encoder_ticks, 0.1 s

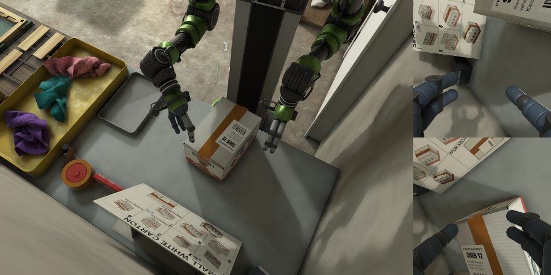R joints 3 -14 125 -123 68 -63, 474 -107 231, 36 35 -87, -46 -74 -49, 60, tips 0 -39 146, 12 38 147, -12 38 147. L joints -16 -30 135 -3 -90 12, 403 161 197, 82 -5 -57, -57 3 -82, 59, tips 0 39 146, 12 -38 147, -12 -38 147. Torso joints 754. Base. Camera 838 112 1062, -40 -16 -90, -36 93 -1
2087,1892,3466,644,2825,1337,60,0,-39,146,12,38,147,-12,38,147,1869,1707,3579,2015,1028,2188,59,0,39,146,12,-38,147,-12,-38,147,754,0,0,2048

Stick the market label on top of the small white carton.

2164,1896,3479,635,2817,1333,60,0,-39,146,12,39,147,-12,38,147,1867,1706,3579,2014,1029,2190,60,0,39,146,12,-38,147,-12,-38,147,754,0,0,2048
